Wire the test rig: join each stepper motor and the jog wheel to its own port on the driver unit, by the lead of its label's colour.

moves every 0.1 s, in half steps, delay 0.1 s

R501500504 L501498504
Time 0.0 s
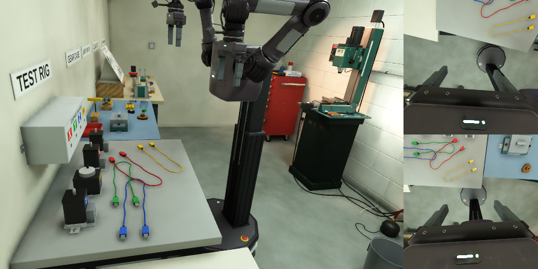C522 R471516546500600500462500592110e501459619 L526538468500600500462500593110e596472497

R501496504 L501494504
R503484503e499486496 L503484503e498486498
R503470503e498470498 L503470503e499470496
R501460504e499460496 L501458504e497460497
R501450506e510458492 L501450504e494454501
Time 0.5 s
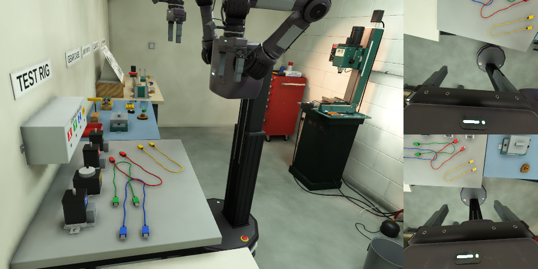C522 R471510546500600500462500592110e502453618 L526532468500600501462500593110e596467497

R503448503e514458489 L501448504e495452503
R503454503e505460493 L501454504e496456501
R501456504e501460496 L502456502e496458499
R501458504e499460496 L502458502e498458498
R501460504e497460497 L501460504e499460496
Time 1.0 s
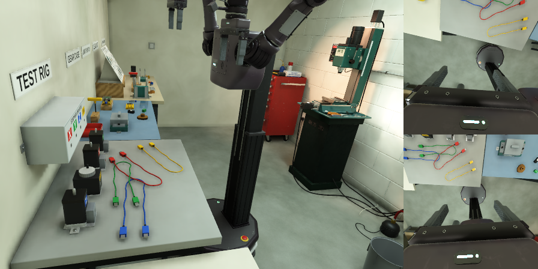C522 R471497546500600500462500592110e503442617 L526519468500600501462499593110e596454498

R501460504e499460496 L501458504e497460497
R503460503e499460496 L501458504e498460498
R503460503e499460496 L501458504e498460498
R501458504e499460496 L503458503e498460498
R501464504e492460500 L503464503e499462494
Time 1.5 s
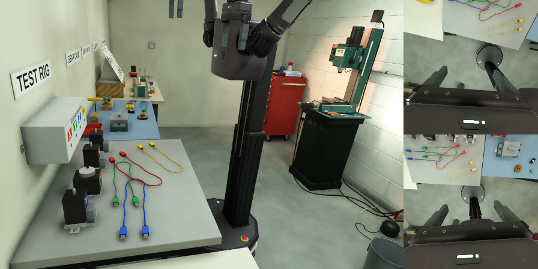C522 R471485546500600500462500592110e503430618 L526507468500600500462500593110e596443498

R503476503e480466504 L501476504e502470489
R501490504 L501490504
L501496504
hold
hold
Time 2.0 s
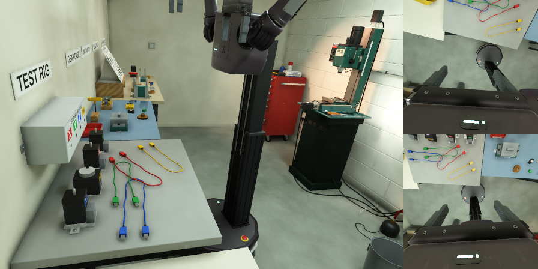C522 R471483546500600500462500592110e501426619 L526505468500600501462500593110e596439497

hold
R503498505 B499502497
B497507489
B495514476
B493521463
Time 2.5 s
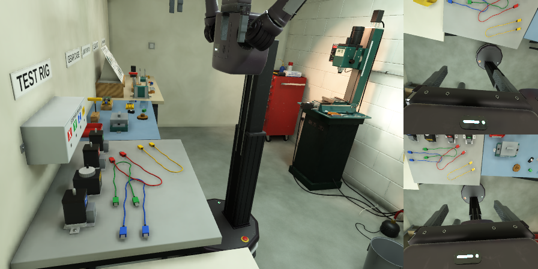C522 R472483548500600500465500594110e505426618 L524505467500600500466500594110e595439493

B490528453
B488534444
B487539436
B487542430
B486543427
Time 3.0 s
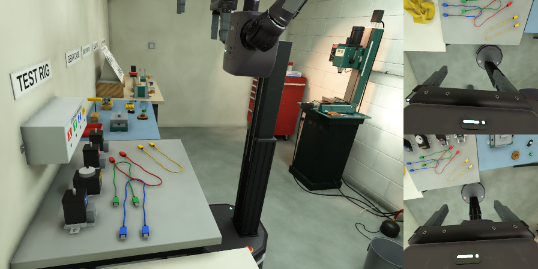C522 R478483551500600500487500599110e525426613 L511505461500600500487500599110e586439471

B486544425
B486544426
B487542429
B488539434
B489535441
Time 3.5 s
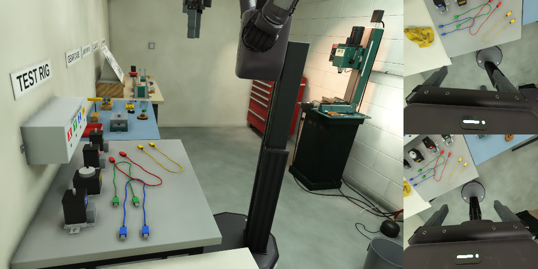C522 R485483553500600500515500599110e548426600 L492505458501600500515500599110e566439447

B490529450
B491523460
B494517471
B496510484
hold
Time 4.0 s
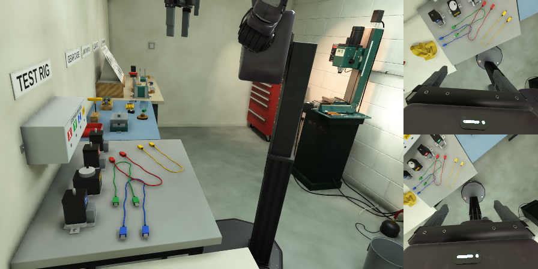C522 R489483554500600500528500596110e558426592 L482505458501600500529500596110e555439438

hold
hold
hold
hold
hold
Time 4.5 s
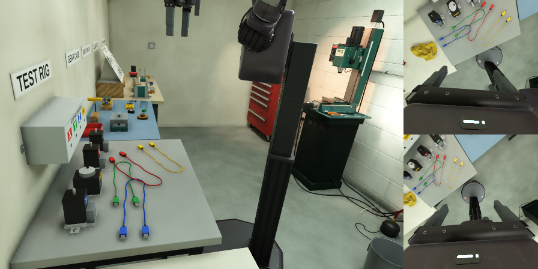C522 R489483555500600500528500596110e558426592 L483505459500600500529500596110e555439438

hold
hold
hold
hold
L502498502
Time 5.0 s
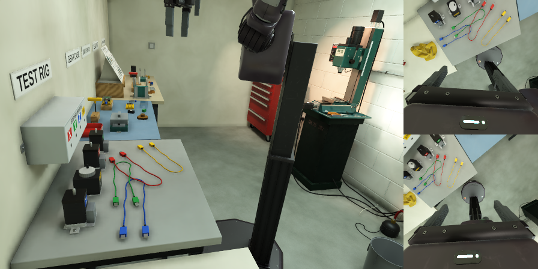C522 R489483554500600500528500596110e558426592 L483505459500600500529500596110e555439437

L498502498500502502500
L491506496503504503500
L482512494505504503500
L474516494505506505500
L468522493506510509500e475526471
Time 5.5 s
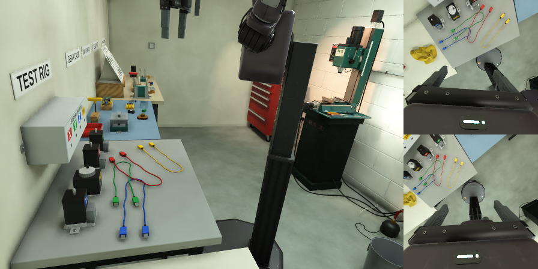C522 R489483554500600500528500596110e558426592 L478508457498600503532497595110e553441435

L461528490508510510500e471534463
L453534490508510510500e469536464
L447542491509510512500e465540463
L443550490511510514500e463548461
L439556491511510514500e460556460
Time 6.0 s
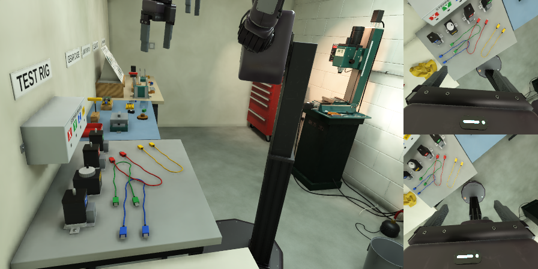C522 R489483554500600500528500596110e558426592 L464519454489598513542493590110e545452424

R504500501 L433566494512508516500e457564462
L432576499510506516500e457570464
L433584503510506516500e456578467
L432592507510504516500e455584471
L435602510508500517500e456590477
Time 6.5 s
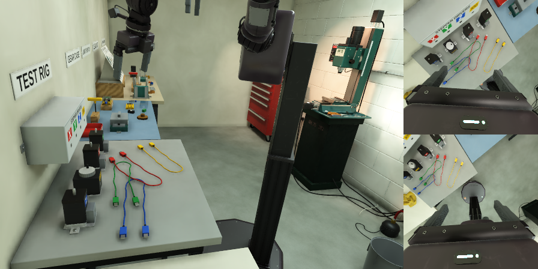C522 R489483554500600500528500596110e558426592 L442544454475593526549489587110e533472415

L440610517508498517500e458594485
L446616526507498515500e457598493
L452620531505496513500e459602499
L457620538503494512500
L463614545500492510500
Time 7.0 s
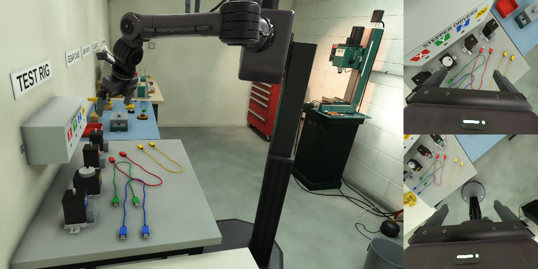C522 R489483554500600500528500596110e558426592 L427578462464589529547490588110e522499414

L471610552500492508500
L474600557499492506500
L479592562499492506500
L482582566497490505500
L487576569497490503500e476584550
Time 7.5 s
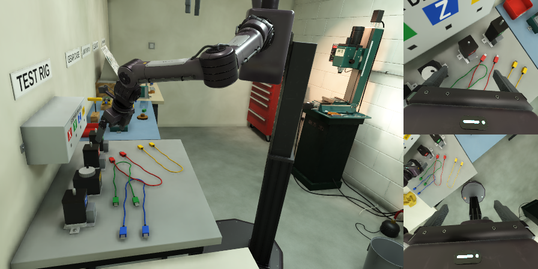C522 R489483554500600500528500596110e558426592 L421602477458587526541493591110e514524423

L491566572497492503500e479578554
L498562572496494501500e482568555
L502554571496494499500e482560557
L507548570495496497500e486552556
L510540565495496497500e487544552
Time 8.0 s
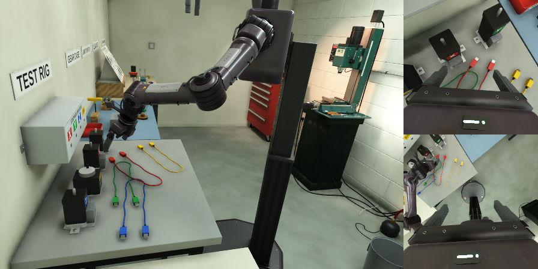C522 R489483554500600500528500596110e558426592 L420620496458588520536496593110e510542437

L513534561495498497500e489538550
L514528554495498497500e492532545
L513522548496498499500e493524541
L513518540496498499500e493520534
L513512532498500498500e494516528
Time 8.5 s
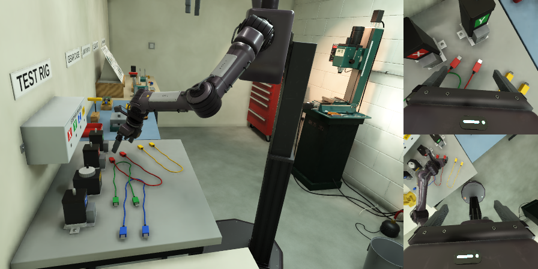C522 R489483554500600500528500596110e558426592 L423628510460590515534499594110e508550448

L509508523498500498500
L505504511
L503500505
hold
hold
hold
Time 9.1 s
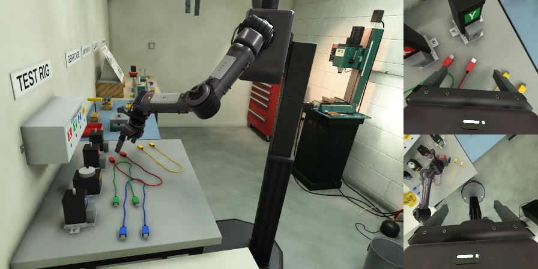C522 R489483554500600500528500596110e558426592 L424629514460591514534500594110e508552451

hold
hold
L504494501
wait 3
L498506502500500500460
L495516503500500500460
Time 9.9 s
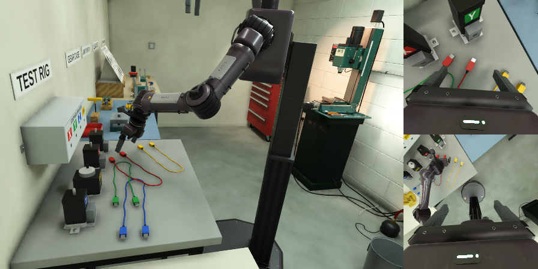C522 R489483554500600500528500596110e558426592 L424629513460591514534500594110e508552451

L491524506500500500460
L489530507
L493530506500502500460
L497526503500502502460
L500518500500500502467
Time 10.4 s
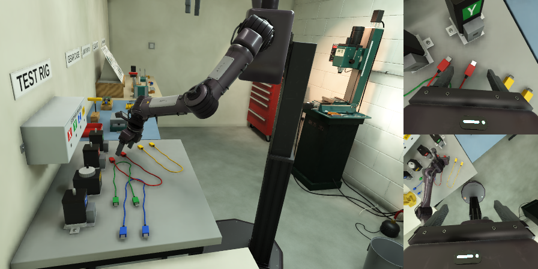C522 R489483554500600500528500596110e558426592 L421637515461591515534500594066e506553456

L502512500
L502504502
hold
hold
L502498502498500500460
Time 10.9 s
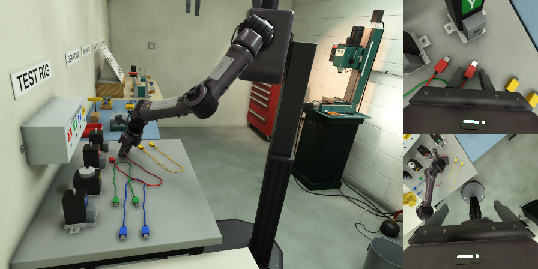C522 R489483554500600500528500596110e558426592 L421639515460591515534500594040e506554456

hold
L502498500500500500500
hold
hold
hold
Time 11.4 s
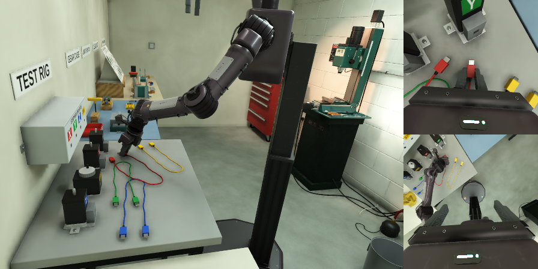C522 R489483554500600500528500596110e558426592 L421639515460591515534500594018e506554456

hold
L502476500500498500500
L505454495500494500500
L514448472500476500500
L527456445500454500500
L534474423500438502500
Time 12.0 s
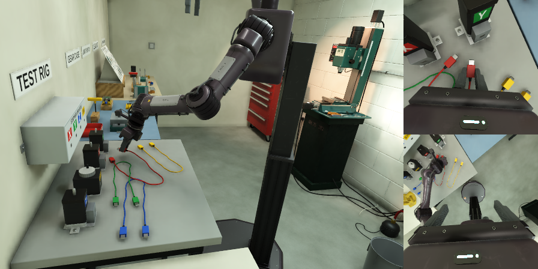C522 R489483554500600500528500596110e558426592 L423630508458591507516500599019e511553450

L534494413500434500500
L513508421500448500500
L486514438498468500500e498498498
L473516463498484500500e481494508
L474510483
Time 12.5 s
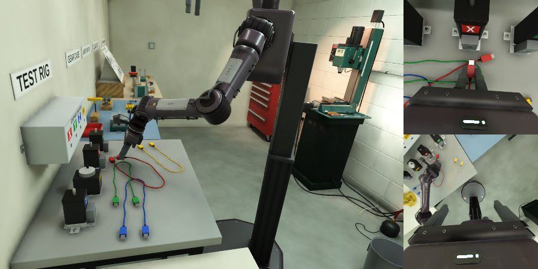C522 R489483554500600500528500596110e558426592 L423632489459590489475500597018e515554447

L485504497
hold
L504496501
hold
hold
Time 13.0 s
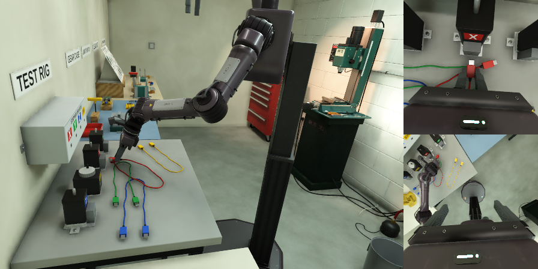C522 R490483554500600500528500596110e558426592 L422632488458590489475500597018e514554448

hold
hold
L500498502
hold
hold
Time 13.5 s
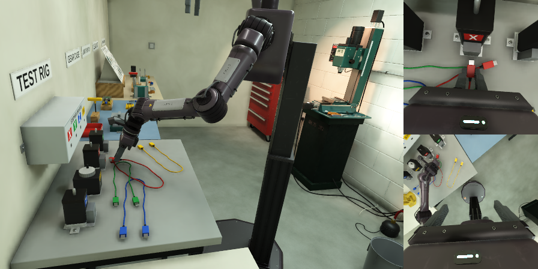C522 R489483554500600500528500596110e558426592 L421633488459590489475500597018e514554448

hold
hold
L495498497502500498500
L488498494501502496500
L489496496
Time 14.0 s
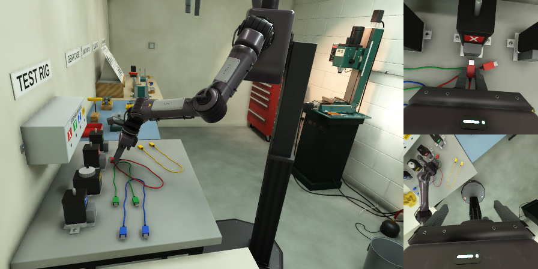C522 R489483554500600500528500596110e558426592 L420633488460591490476500597018e513554449

L491498498500500498500
L491496498
L489496496
L485496495498500502500
L476496495499500504500
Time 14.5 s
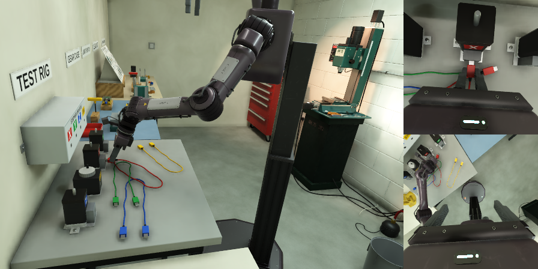C522 R489483554500600500528500596110e558426592 L417633487461591490476501597018e510553451

L474496495
L474494494
hold
L483494496499500506500
L491496498501500504500
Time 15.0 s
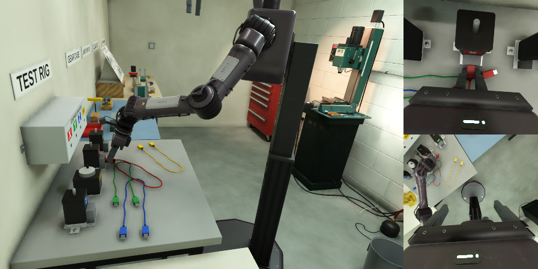C522 R490483554500600500528500596110e557426591 L415633486461591489476501597018e508553453

L500496500
L504498501500500502500
L507498503
hold
hold
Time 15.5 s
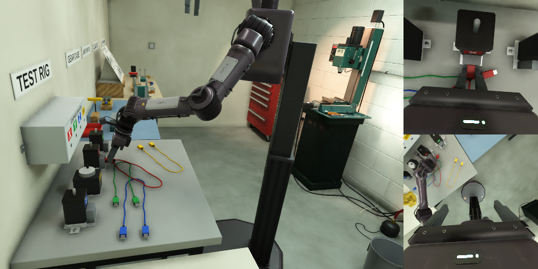C522 R489483554500600500528500596110e557426592 L415633486461591490476500597018e510553451

hold
L507498503500500500520
hold
hold
hold
hold
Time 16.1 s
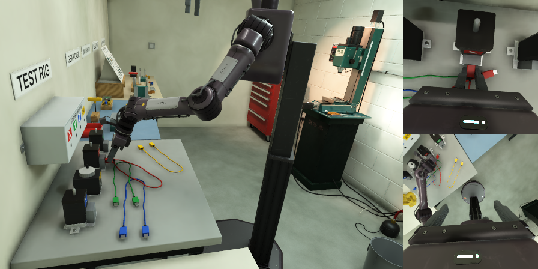C522 R489483554500600500528500596110e558426592 L416633486461591490476500597038e510553451

hold
hold
L500498502
hold
hold
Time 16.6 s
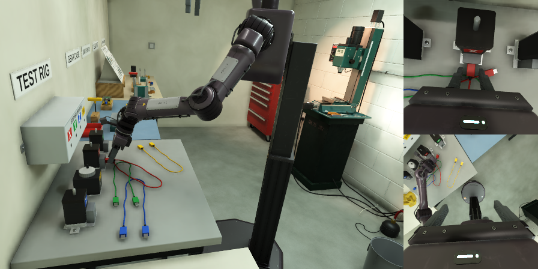C522 R489483554500600500528500596110e558426592 L415633486461591490476500597038e510553452

hold
hold
hold
hold
L504496499
hold
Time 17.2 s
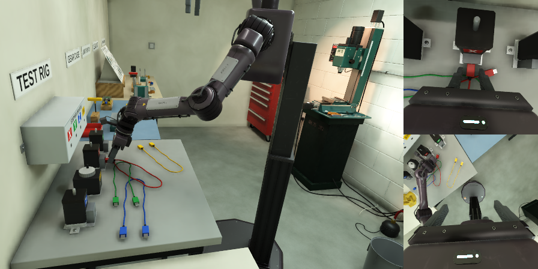C522 R489483554500600500528500596110e558426592 L416632486461591490476500597038e510553451

hold
hold
L521476502498500502500
L538456496499494504500
L546458459500470502500
L551474423503444497500
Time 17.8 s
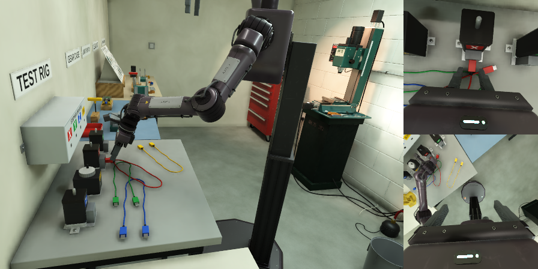C522 R489483554500600500528500596110e558426592 L421627485460591488471500596038e516554446

L546486410505422493500
L538494412505408493500
L534498415507402492500e508532554
L536500414509400494500e499524551
L536504414509400496500
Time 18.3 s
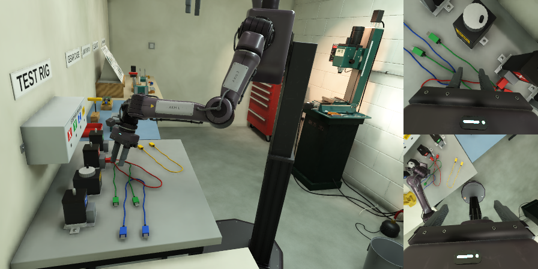C522 R489483554500600500528500596110e557426592 L431624460484594469411499545038e522562456

L534508413508404498500
L530514413506418501500
L527518418506434501500
L519518436504462501500
L509514457500486502500
